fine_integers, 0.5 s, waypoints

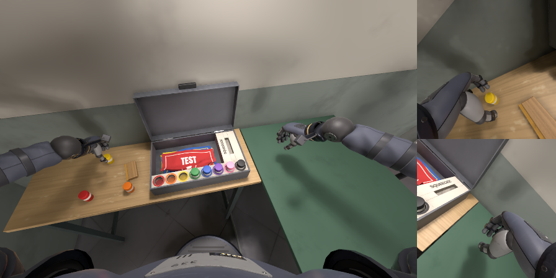R 512 -318 147, 0 0 -100, 93 36 0, 20, tips 15 29 124, 21 65 125, 4 64 125, -13 65 121, -28 66 109. L 495 459 94, 0 0 -100, -92 -39 0, 54, tips 15 -12 125, 24 -81 126, 7 -81 125, -10 -40 66, -21 -39 59. Base. Head 0 52. Camera 125 0 675, 62 0 -79, 0 -100 0
51154,-31810,14739,17785,25880,-14,2025,1531,2919,12417,2108,6459,12513,417,6429,12517,-1262,6460,12148,-2779,6631,10893,49453,45930,9435,26158,-17331,-29,5377,1510,-1227,12472,2360,-8123,12564,661,-8085,12513,-972,-3993,6638,-2107,-3895,5947,0,0,0,-4,9074

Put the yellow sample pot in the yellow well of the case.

51159,-31834,14774,17784,25880,-2,2057,1522,2889,12416,2110,6453,12515,434,6482,12532,-1259,6453,12143,-2771,6638,10891,50861,48694,8183,26390,-17097,31,5404,1512,-1206,12471,2358,-8141,12564,658,-8099,12514,-976,-3990,6624,-2082,-3888,5953,0,1,-1,-31,9068
